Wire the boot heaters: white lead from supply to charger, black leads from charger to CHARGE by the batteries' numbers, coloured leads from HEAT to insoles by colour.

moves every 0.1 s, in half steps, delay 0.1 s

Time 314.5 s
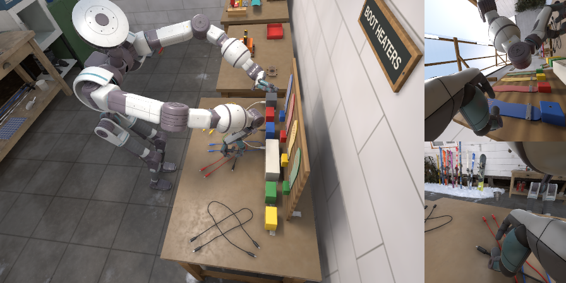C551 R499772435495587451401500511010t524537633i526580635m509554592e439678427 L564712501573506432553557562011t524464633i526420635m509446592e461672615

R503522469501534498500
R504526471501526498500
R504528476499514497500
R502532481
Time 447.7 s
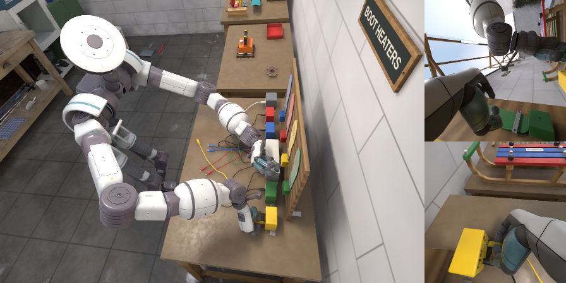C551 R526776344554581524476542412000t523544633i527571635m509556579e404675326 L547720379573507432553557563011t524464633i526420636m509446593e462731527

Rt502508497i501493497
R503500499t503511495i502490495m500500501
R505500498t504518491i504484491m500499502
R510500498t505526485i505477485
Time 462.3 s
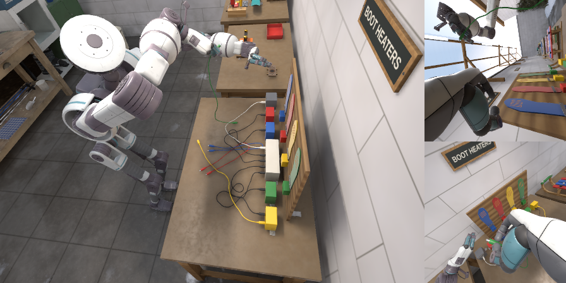C551 R487648506550564559556528422000t525548633i527574635m508556579e431612385 L554687523573506432553557562011t524464633i526420636m509446593e430695624

R506572398501504503500e479546410 L497520424
R505586386499506506500i501494497e477556404 L496524415
R505586386499510508500t500506497i501493497e474556412 L497526418
R503584390498514510500t501507496i502492496e471552422 L496520420500500500500
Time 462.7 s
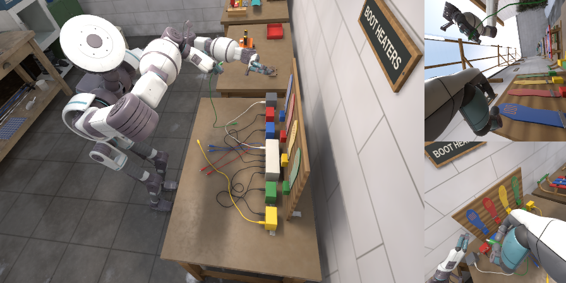C551 R489662487550565557553529421000t525548633i527574635m508556579e428621368 L554692510573506432553557562011t524464633i526420636m509446593e434698620

R502586392497518512500t501509495i502491495e471550428 L496524421
R502584393499520513500t501507496i501492496e469546436 L496522420
R502586392500524515500t501508496i501491495e470546440 L495524417
R502588392499526517500t501507497i501492496e472548446 L495524417
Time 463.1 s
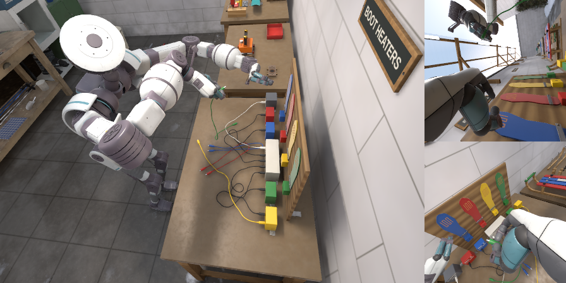C551 R490679465551569551542532415000t525548633i527574635m508556579e421632352 L554696493573506432553557563011t524464633i526420636m509446593e440702613

R504588392498526519500t501506497i501493496e472548450 L496524420
R503588394501526518500t501507496i502492496e468548453 L496524420
R504588397501528518500t501509495i502491495e468546453 L496524420
R504590397502528516500t501507496i502492496e470552458 L496522420
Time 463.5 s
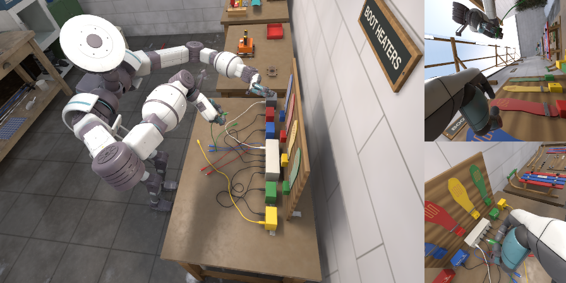C551 R491698442551575542522537409000t525548633i527574635m508556579e415642341 L553701476573507432553557563011t524464633i526420636m509446593e446708605

R509590397502526516500t501508496i501491495e470552460 L496520420
R513594398503524517500i501492496e467548461 L496526420
R518592401502522514500t501506497i501493496 L495522419
R522596402503520512500t501507497i502492496 L496524420
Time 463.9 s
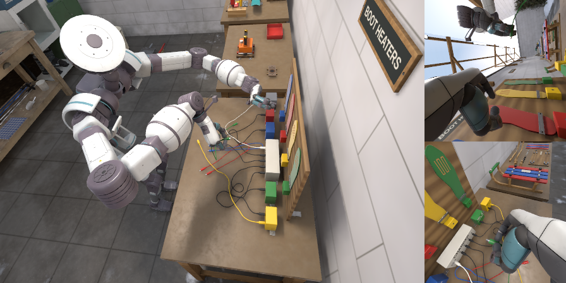C551 R493716420549580535500540408000t524548633i527574635m508556579e408652332 L553706459573507432553557563011t524464633i526420636m509446593e451713594

R527596405502516510500t501508496i502491495 L496524420
R534596408503514508500t501510495i502490494e478544479 L496524420e520524441
R540598410502510505500t502511495i502489494e487538485 L496524420e518524440
R548598416e493538490 L496522420e517524437
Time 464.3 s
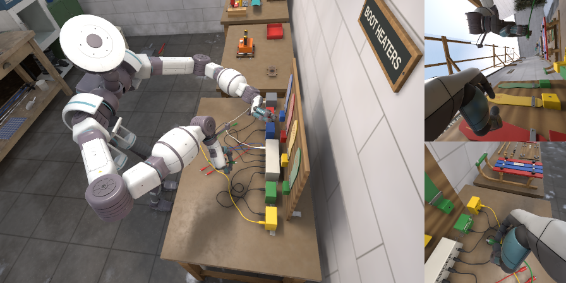C551 R498737401546583531486542410000t525548633i527574635m508556579e403663327 L552711443573507432553557563011t524464633i526420636m509446593e455719582

R555600421e502542496 L496526420e516526435
R563600432t501511494e515540505 L496522420e514524434
R566600440e527540514 L496524420e512524433
R568592456e537538521 L496522426e509522436
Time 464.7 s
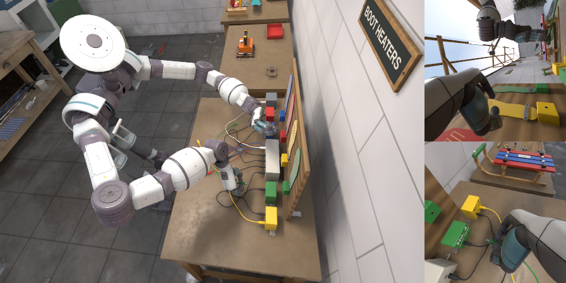C551 R509757384546583531483542411000t525548633i528574635m508556579e403671326 L552716426573507432553557563011t524464633i526420636m509446593e459724569

R564580469e541536527 L498518436e506518443
R550558485 L498512455e504512458
R534534493 L497506472e502508475
R517512501 L499504488e500504489
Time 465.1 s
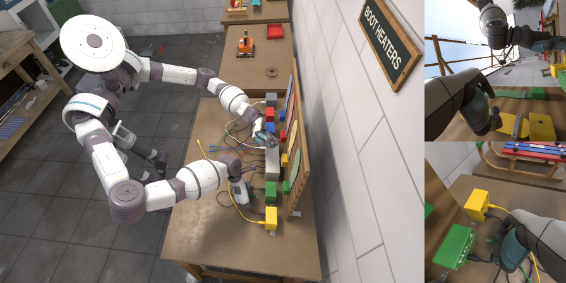C551 R522774377546583531483542411000t525548633i528574635m508556579e411678331 L551720412573507432553557563011t524464633i526420636m509446593e461727557

R505502502t501509496i501490495 Le502502496
Rt500505498i500494497 L498498499
Rt500504498i500495497
hold
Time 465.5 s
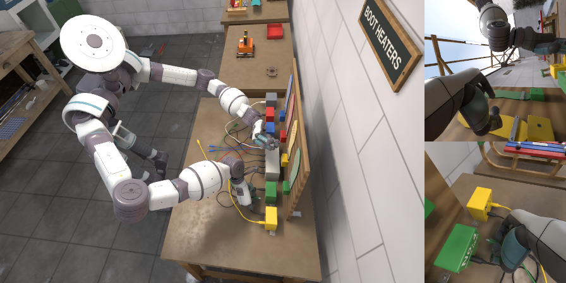C551 R524776376546583531484542411000t525548633i527574635m508556579e412679332 L551720411573507432553557563011t524464633i526420636m509446593e461728556

Rt501504498
hold
R501500503
hold
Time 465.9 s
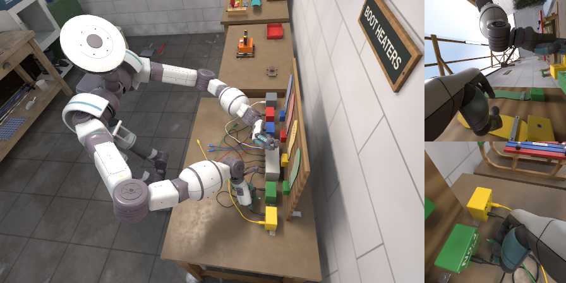C551 R524776376547583531484542411000t525548633i527574635m508556579e412679332 L551720411573507432553557563011t524464633i526420636m509446593e461728556

hold
hold
R509498504502492510500
R519496506503484517500
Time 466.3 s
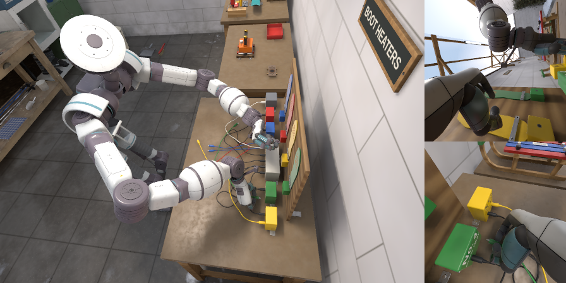C551 R524776377546583531484542411000t525548633i527574635m508556579e412679332 L551720411573507432553557563011t524464633i526420636m509446593e461728556

R522494505502486514500t500505497
R517500501t500504498
R516500498
R514500498
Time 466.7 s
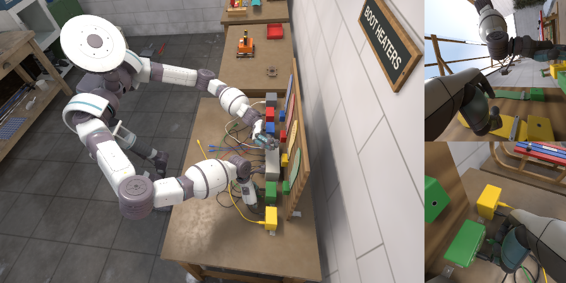C551 R528775378537586535488542410000t524548633i527574635m508556579e416679335 L551720411573507432553557563011t524464633i526420636m509446593e461728556

R512498497i501495498
R512500499
hold
R504500500t501505497
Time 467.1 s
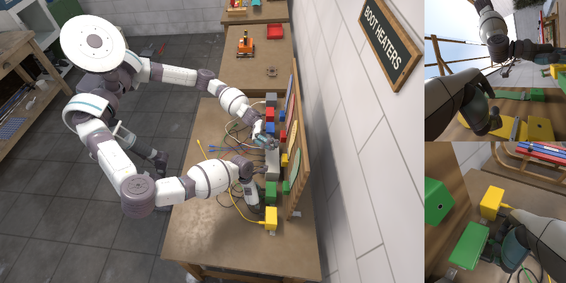C551 R530775377537586535487542410000t524548633i527574635m508556579e417679336 L551720411573507432553557563011t524464633i526420636m509446593e461728556

Rt501506497i501493497
Rt502507496i502492496
Rt502511494i502489494m500500501
R506500501t504519489i504482489
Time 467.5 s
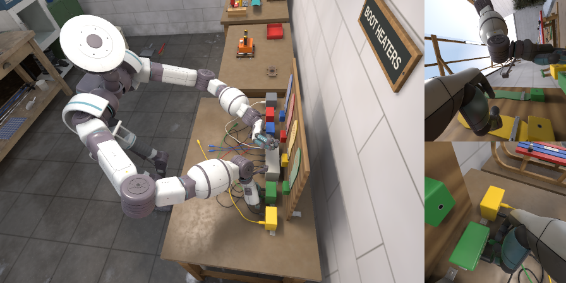C551 R530775377537586535487542410000t524548632i527574635m508556579e418679336 L551720411573507432553557563011t524464633i526420636m509446593e461728556

R512500499t505525484i505475484
R514500498
R516500498t506525484m500500499
R519498497i506475483
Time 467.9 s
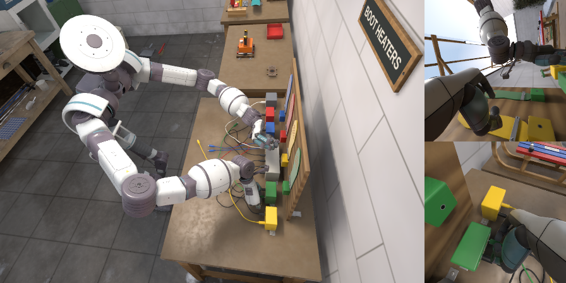C551 R531775377537586535487542410000t523549632i527574636m508556580e418679337 L551720411573507432553557563011t524464633i526420636m509446593e461728556

R519498497
R514500498
hold
hold
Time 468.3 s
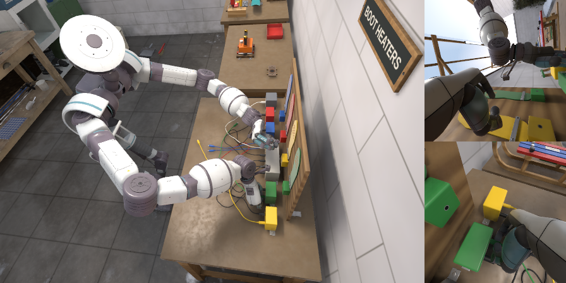C551 R532775377537586535487542410000t523549632i527574636m508556579e419680337 L551720411573507432553557563011t524464633i526420636m509446593e461728556

R505498498
R498498499
hold
R498498499
Rt505523486i505477485
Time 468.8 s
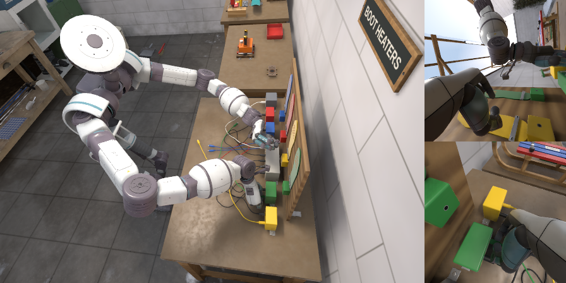C551 R532775377537586535487542410000t523549632i527574636m508556579e419679337 L551720411573507432553557563011t524464633i526420636m509446593e461728556

Rt505525484i506475483
Rt503519488i504480488
R503500499t501507497i501493497
R505498498t500499500i499500500
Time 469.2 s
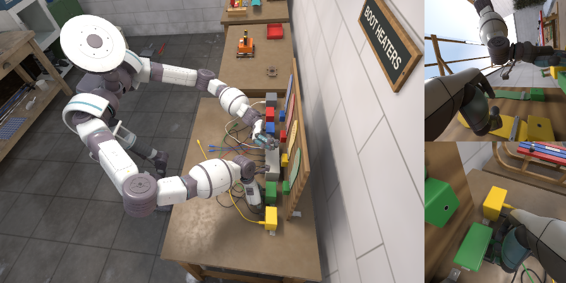C551 R532775377537586535487542410000t524549632i527574636m508556579e419679337 L551720411573507432553557563011t524464633i526420636m509446593e461728556

R504492495i499501500e500492500
R501486494t501499500e498484499
R498476490t501499500i500501500e492482494
R494466489t500497500i499503500 L501498503
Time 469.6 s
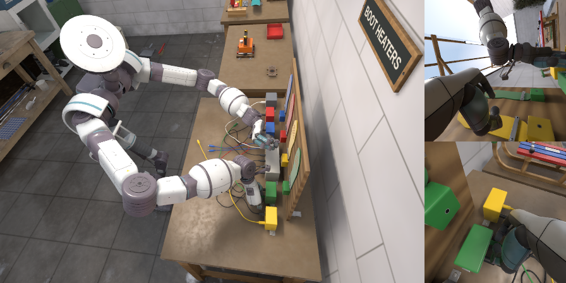C551 R533774376537586535487542410000t523547633i526575636m508556579e419678337 L551720411573507432553557563011t524464633i526420636m509446593e461728556

R486462498t500491500i499506500m500499506 L501498513
R482454516t500490500m500500507 L506488527500498500500
R474452554498494499500i500502499m500500507 L510478546498498499500
R466456590495488498500m500500507 L512472562496498500500
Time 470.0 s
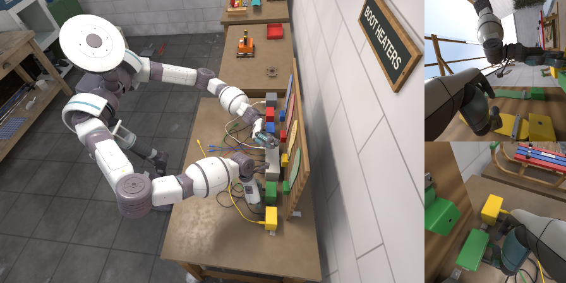C551 R530766376537586535488542410007t524540633i526580636m508555583e416674335 L552719413573507432552557563011t524464633i526420636m509446593e460727558

R463466613490480498500m500499506 L512470571493496501500
R465474618488474497500m500499506e525476522 L510468570491494500500
R467486619487470494500e530478526 L511470568490494498500
R469488618488466492500e535482533 L511470568490494498500
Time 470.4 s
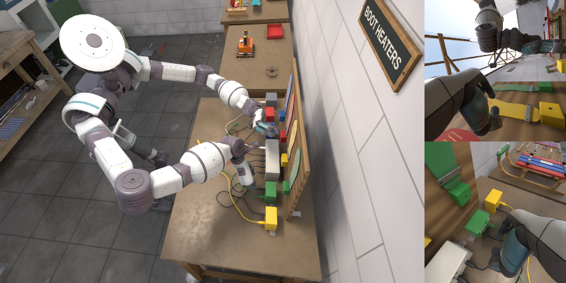C551 R523759397535587534500537407010t524537633i526580635m508555591e418670337 L554713427575504434550560562011t524464633i526420636m509446593e458727567

R469492618486464492500e535490533 L511470568489494500500
R471494619487464490500e539490539 L511468568489494500500e478508539
R470498620487464490500e541492545 L511472568488492497500e477510536
R473500619488464488500e544494548 L512468567488492497500e479510532
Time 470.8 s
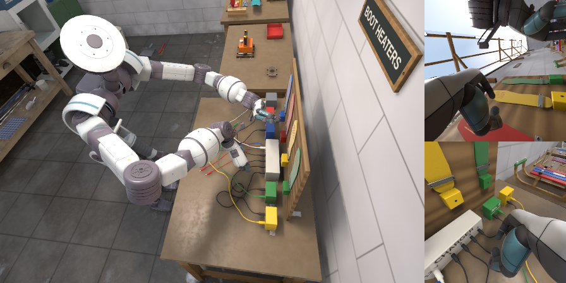C551 R516757421532589533525526407010t524537633i526580635m508554593e425667344 L556707441578500437548564560011t524464633i526420636m509446593e454729576

R473506619490464489500e545500551 L512474567489492500500
R473506619490464487500e544502553 L512470567489494500500
R473506619491464485500e546504560 L511468568488494497500
R473510619493466486500e547508562 L511470568488492497500
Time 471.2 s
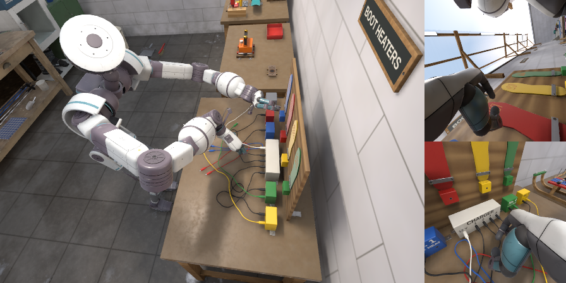C551 R510758446531589534550515414010t524537633i526580635m508554593e435666355 L558700455581494442546568557011t524464633i526420636m509446593e449731583

R475516620495468487500e548512570 L511472568490492498500
R478520619495470487500 L511472568490492498500
R479520620495472487500 L511464568488494497500
R478528617496476489500 L510472566490494498500
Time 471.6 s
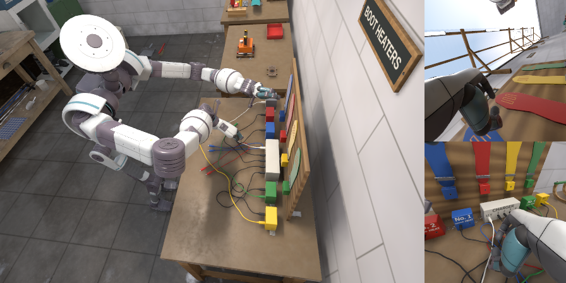C551 R505760470532588536569505428010t524537633i526580635m508554593e445668369 L560693469584488447544571554011t524464633i526420636m509446593e445733589

R481536607499484493500e541530584 L512474562492496499500
R486540590 L510476555
R494538558501498498500 L508482541498498499500
R498530530 L505486524
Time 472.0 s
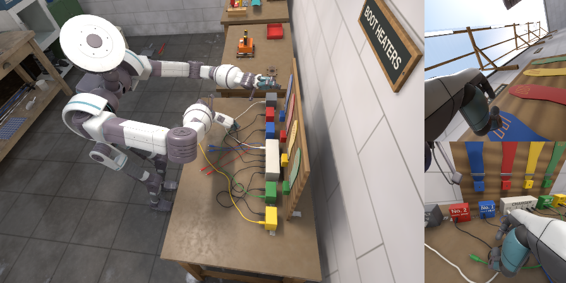C551 R501767492532587538577499436010t524537633i526580635m508554593e453675387 L562688482585485449544574551011t524464633i526420636m509446593e442732594

R500518509 L501494507
hold
hold
hold
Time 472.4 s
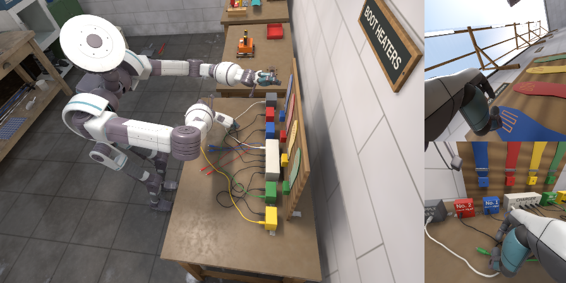C551 R501771496532587538577499436010t524537633i526580635m508554593e455679391 L563686485585484450544574552011t524464633i526420636m509446593e442731596

L499502502
hold
hold
L500500500
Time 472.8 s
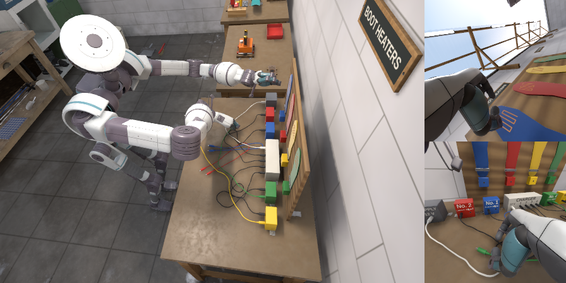C551 R501771496532586538577499437010t524537633i526580635m508554593e455679391 L563686486585484450544574552011t524464633i526420636m509446593e441731596

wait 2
R504504506500502500500
R508508512502506501500
R512516523502514501500
R516524529502520501500
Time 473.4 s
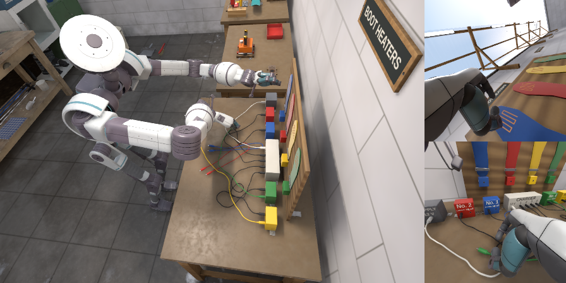C551 R502772497533586538576500435010t524537633i526580635m508554593e455680392 L563686486585484450544574552011t524464633i526420636m509446593e441731596

R512532532500518500500
R510534526501510498500
R507536518
R505534509
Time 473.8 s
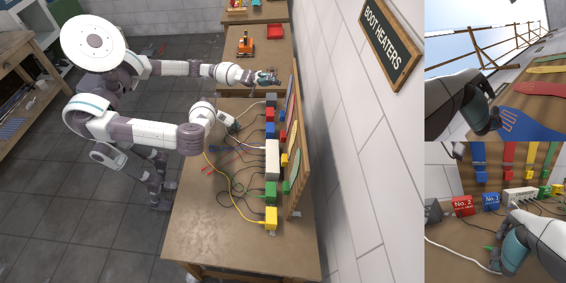C551 R504778503536586535569501427010t524537633i526580635m508554593e457686401 L563686486585484450544574552011t524464633i526420636m509446593e441731596

R500526504
R499518502
hold
Rt500499501
